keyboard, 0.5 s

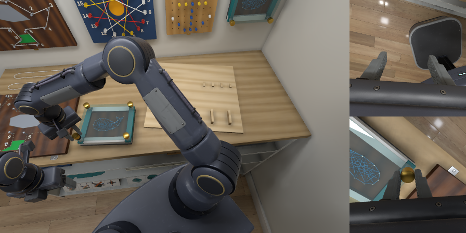R -385 595 285, 0 100 0, -68 0 -73, 24. L -360 568 88, 0 100 0, 96 0 27, 72. Base. Head -36 58. Camera 689, 0 85 53, 100 0 0

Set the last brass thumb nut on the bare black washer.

R> a1 f2 q1 x8
